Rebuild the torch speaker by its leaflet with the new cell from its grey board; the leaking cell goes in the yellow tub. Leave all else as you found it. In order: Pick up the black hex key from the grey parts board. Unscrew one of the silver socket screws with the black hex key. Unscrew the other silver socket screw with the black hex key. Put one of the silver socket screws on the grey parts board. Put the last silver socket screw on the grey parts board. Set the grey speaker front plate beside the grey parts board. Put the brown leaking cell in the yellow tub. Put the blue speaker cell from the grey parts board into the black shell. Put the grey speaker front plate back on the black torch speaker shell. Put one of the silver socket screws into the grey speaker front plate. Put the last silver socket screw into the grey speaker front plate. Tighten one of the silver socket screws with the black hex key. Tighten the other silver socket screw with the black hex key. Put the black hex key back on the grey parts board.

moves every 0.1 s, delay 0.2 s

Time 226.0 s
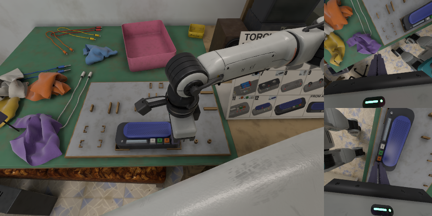C555 R510617304500600500488500599005e583545323 L411576297500600500595500469002e374529235 E479554

R500503499500507500500
R500501499500515500500
R500501499500518500500
R500501499500517500500
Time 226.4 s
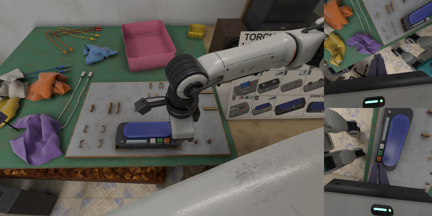C555 R510618304500600500495500600005e583545323 L411576297500600500595500469002e374529235 E479554

R500501499500511500500
hold
hold
R500501500500500500514
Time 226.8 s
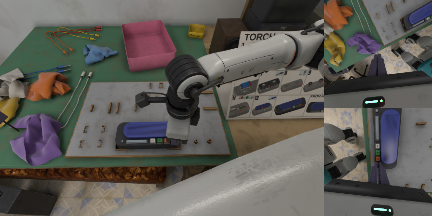C555 R510618303500600500515500599005e583546323 L411576297500600500595500469002e374529235 E479554

R500500500500500500509
hold
hold
hold
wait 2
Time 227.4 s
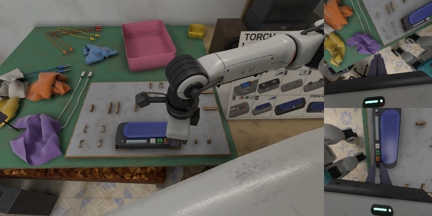C555 R510618303500600500515500599014e583546323 L411576297500600500595500469002e374529235 E479554

R500497500 L509503501500495500500
R500491500 L520507502500487500500
R500479502500500503500 L533512503500473500500
R500469506500499507512 L543515504500460500500
R501466516501497515500 L548516504500453500500
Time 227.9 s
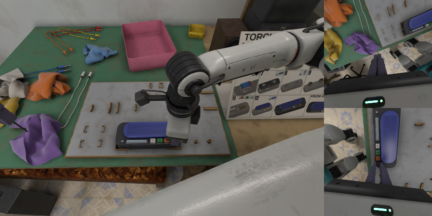C555 R510615303499600500515500599014e583546323 L416578297500600500598500483002e374529237 E479554

R502468527502496522500 L549517504500451500500
R504473535502496525500 L550517504501451499500
R505478539502496525500 L549517504501451499500e521499529
R505480542503496525500 L548517505500451499500
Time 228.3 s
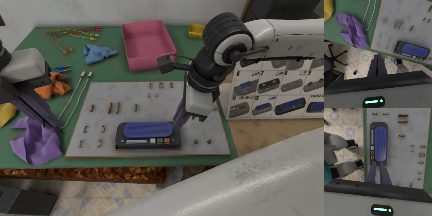C555 R511602310479598501511501599014e600541316 L434584299499600500591501542002e381530249 E479554

R506481543504496525500 L548517505500451499500
R507480542504496525500 L548519504500452499500
R507479541504497524500 L544520504500456500500
R506484533504498518500 L530520503500471500500
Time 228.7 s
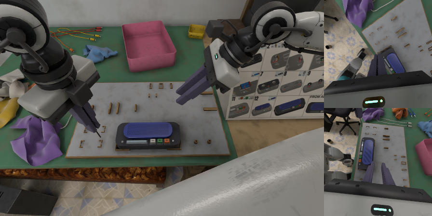C555 R513592330440580502504501600026e620540297 L458594301500600500531500595002e392531263 E479554

R504489523503499512500 L515519502501487499500
R502494511502500506500 L504511500
R500498503
L500500500
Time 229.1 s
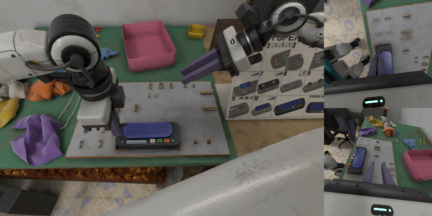C555 R516586343423563503502497600026e624540291 L469602302500600500495500600002e401535271 E479554

hold
hold
R500500500
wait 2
L500504500
L499507501
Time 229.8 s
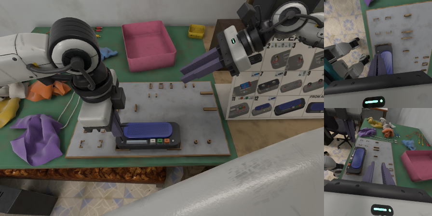C555 R516586343422563504502496600026e625540291 L469602302500600500495500600002e401536271 E479554

L499505501
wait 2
L499500501
L499497501500501501500
L500497500500507501500
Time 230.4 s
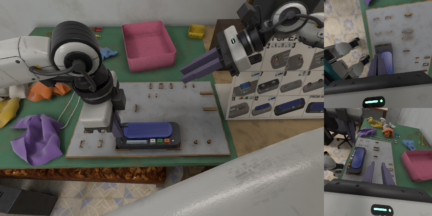C555 R516586343422563504502496600026e625540291 L469604303501600500496500600002e401536271 E479554

L500498500500514500500
L500499500500516500500
L500500500500515500500
L500503500500514500500
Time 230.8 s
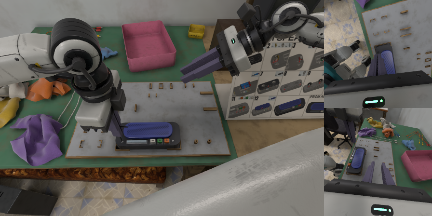C555 R516586343422563504502497600026e624540291 L469603303500600500509500600002e401536271 E479554

L500506500500513500500
L500505500500508500500
hold
hold
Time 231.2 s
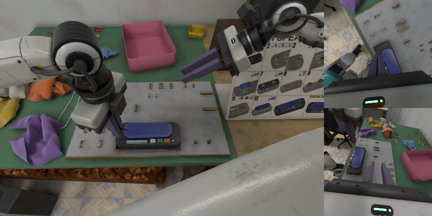C555 R516586343422563504502496600026e625540291 L469604303500600500529500596002e401536271 E479554

L500502500500493499500
L500502500500486499500
L500502500500483500500
L500502500500482500500
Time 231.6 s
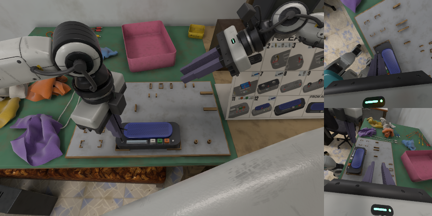C555 R516586343422563504502496600026e625540291 L469604303500600500524500597002e401536271 E479554

L500502501500482500500
L500502501500483500500
L500502501500483500500
L500502500500484500500
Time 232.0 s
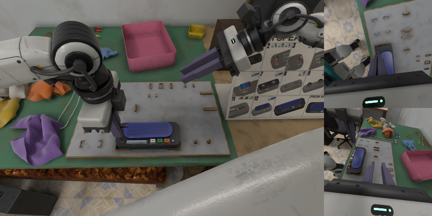C555 R516586343422563504502496600026e625540291 L469604303500600500498500600002e401537271 E479554

L500502500500489500500
hold
hold
L500502500500505500500
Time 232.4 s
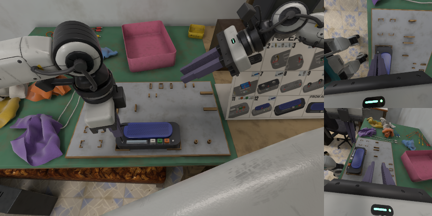C555 R516586343422563504502496600026e625540291 L469604303500600500480500598002e401537271 E479554

L500502500500511500500
L500502500500514500500
L500502500500514500500
L500502500500513500500
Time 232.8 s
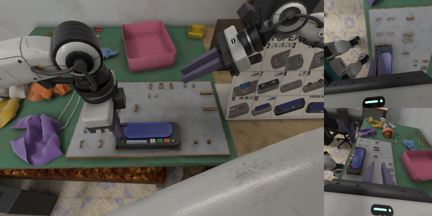C555 R516586343422563504502496600026e625540291 L469604303500600500491500600002e401537271 E479554

L500502500500512500500
L500502500500508500500
L500502500
hold
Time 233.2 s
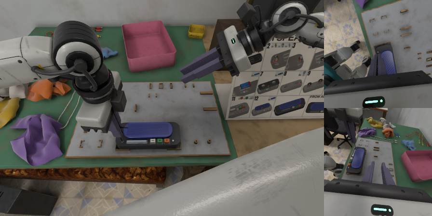C555 R516586343422563504502496600026e625540291 L469604303500600500510500600002e401537271 E479554

hold
L500499500
L500497500500501499500
L500497500500508500500
L501498500500514500500
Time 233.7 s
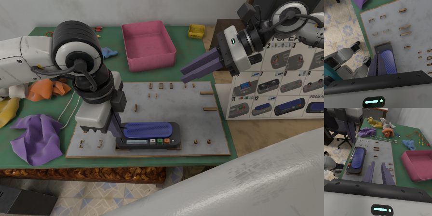C555 R516586343422563504502497600026e625540291 L469603303500600500511500599002e401537271 E479554

L501500500500516500500
L500501500500515500500
L500503499500514500500
L500505499500512500500
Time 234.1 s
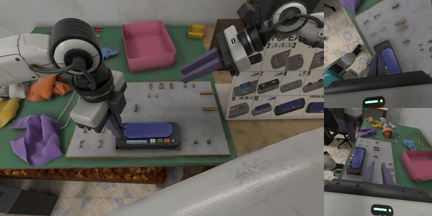C555 R516586343422563504502497600026e625540291 L469603303500600500531500595002e401536271 E479554

L500504500500507500500
hold
hold
L499500500
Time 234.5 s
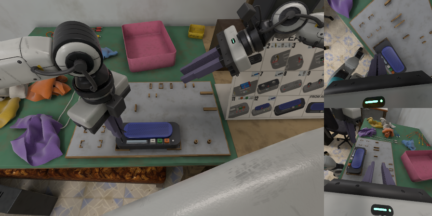C554 R516586343422563504502496600026e624540291 L469604302500600500544500590002e401537271 E479554

L499497501501501500500
L499497501500508500500
L500498500500514500500
L500500500500516500500
L500501500500515500500
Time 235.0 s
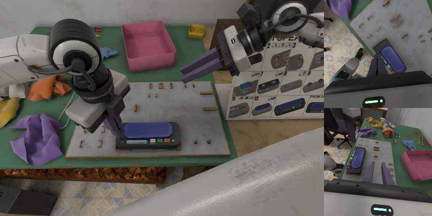C555 R516586343422563504502497600026e625540291 L469603303500600500549500587002e401536271 E479554

L500503500500514500500
L500505500500512500500
L500504499500508500500
hold
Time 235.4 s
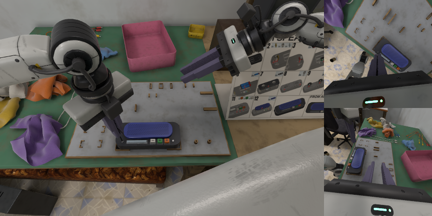C555 R516586343422563504502496600026e625540291 L469603302500600500567500574002e401537271 E479554

L500501500
hold
L500501500500503500500
L500501500500522500500
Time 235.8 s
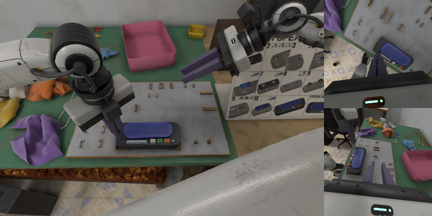C555 R516586343422563504502496600026e625540291 L469604302500600500573500569002e401537271 E479554

L499501500500542500500
L499501500500552500500e499496500
L499501500500554500500
L499501500500554500500
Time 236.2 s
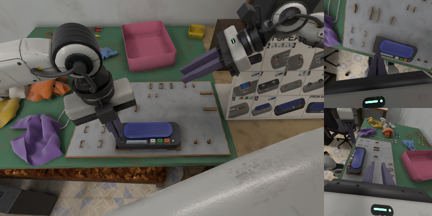C555 R516586343422563504502496600026e625540291 L469604302500600500594500533002e401537271 E479554

L499501500500553500500
L499501500500553500500
L499501500500554500500
L499501501500554500500
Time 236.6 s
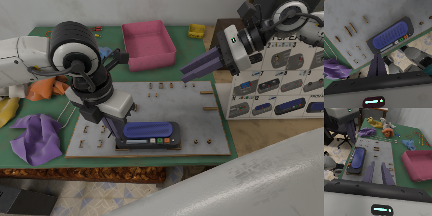C555 R516585343422563504502496600026e625540291 L469604302500600500589500455002e401536271 E479554

L499501501500553500500
L499501501500553501500
L499501501500553501500
L499501501500553500500
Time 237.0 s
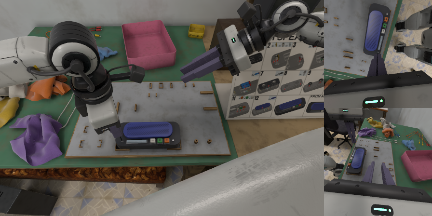C555 R516585343422563504502496600026e625539291 L468604303500600500529500404002e400536270 E479554

L499501501500554500500
L500501501500554501500
L500501501500553501500
L500501501500553500500
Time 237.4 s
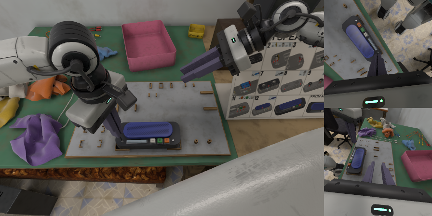C555 R516585343422563504502496600026e625539291 L469604303501600500451500413002e400536270 E479554

L500501501500554500500
L500501501501554500500
L500501501501552501500
L500501501500547501500
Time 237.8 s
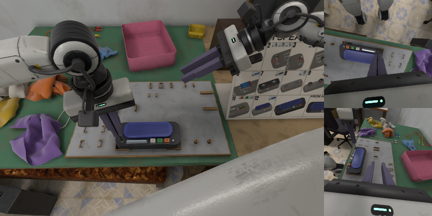C555 R516585343422563504502496600026e625539291 L469604303501600500403500475002e401536271 E479554

L500501501500541501500e501496502
L500501501501531500500
L500500500501520500500
L500499500500505500500
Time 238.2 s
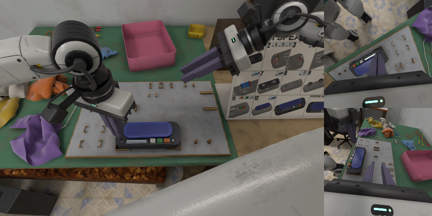C555 R516585343422563504502496600026e625540291 L469604303500600500409500541002e401536271 E479554

L500497501500493500500
L500495501500488500500
L500496501500488500500
L500498500500489500500
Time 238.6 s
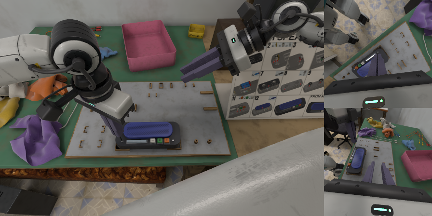C555 R516585343422563504502497600026e625540291 L469603303500600500410500544002e401535271 E479554

L500500500500486500500
L500500499500471500500
L499501499500455500500
L499501500500448500500
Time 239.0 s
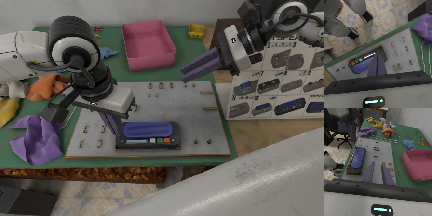C555 R516585343422563504502496600026e625540291 L469602303500600500403500523002e401535271 E479554

L499500500500447500500
L499500500500447500500
L500500499500446500500
L500500499500446499500e499497499
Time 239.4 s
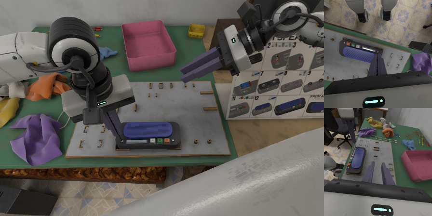C555 R516585343422563504502496600026e625540291 L468602303500600500414500448002e401535271 E479554

L500500499500447499500
L499500499500447500500
L500500500500446500500
L500500500500446500500
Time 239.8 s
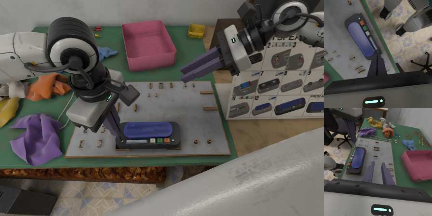C555 R516585343422563504502497600026e625540291 L468602303500600500478500402002e400534270 E479554

L500500499500447500500
L500500499500447500500
L501500499500446500500
L501500500500446500500
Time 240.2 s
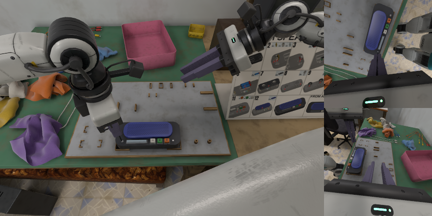C555 R516585343422563504502496600026e625539291 L468602302500600500555500417002e401534270 E479554

L501500500500447500500
L501500500500447500500e500496500
L501500500500446500500
L501500500500446500500
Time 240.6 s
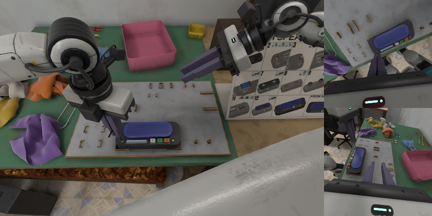C555 R516585343422563504502496600026e625540291 L469602302500600500598500482002e401535270 E479554

L501500500500446500500
L501500500500447500500
L501499501500447500500
L500500501500446500500
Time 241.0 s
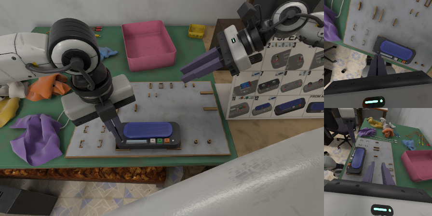C555 R516586343422563504502496600026e625540291 L469603302500600500580500560002e401534271 E479554

L500500501500448500500
L500503501500461500500
L500506501500475500500
L500505500500487500500
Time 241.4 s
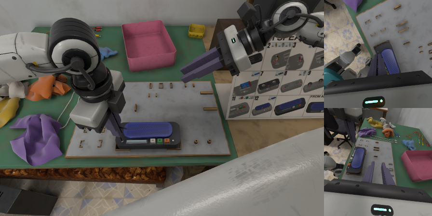C555 R516586343422563504502497600026e625540291 L469603303500600500516500599002e401534271 E479554

hold
hold
hold
L500501500500523500500
L500501499500545500500
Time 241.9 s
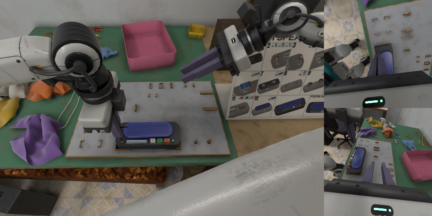C555 R516586343422563504502496600026e625540291 L469604303500600500500500600002e401535271 E479554

L500501499500553500500
L500501499500554500500
L499501499500555500500e499496499
L499501499500554500500
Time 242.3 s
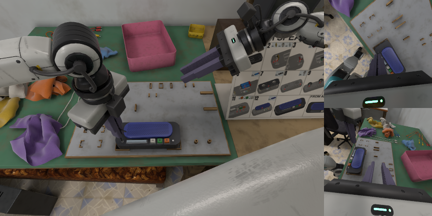C555 R516586343422563504502496600026e625540291 L469604303500600500550500587002e401535271 E479554

L499501499500554500500
L499501500499554500500
L499501500499553500500
L499501500500553500500
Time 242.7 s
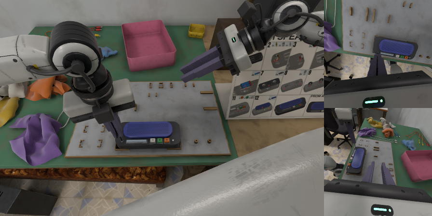C555 R516585343422563504502496600026e625539291 L469603302500600500597500523002e401533270 E479554

L499501500500554500500
L499501500500554500500
L499501500500553500500
L499501501500553500500
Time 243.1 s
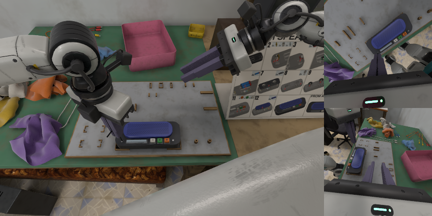C555 R516585343422563504502496600026e625539291 L469604302500600500584500446002e401534270 E479554

L499501501500554501500
L499501501500554501500
L499501501500553500500
L499501501500553500500
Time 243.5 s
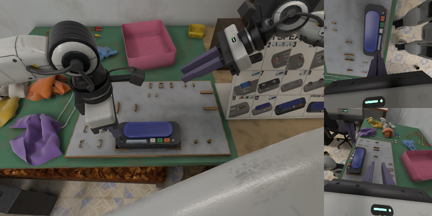C555 R516585343422563504502496600026e625539291 L468604303500600500519500402002e400535270 E479554

L500501501500553501500e501498501
L500501501500554501500
L500501501500554501500
L500501501500553500500
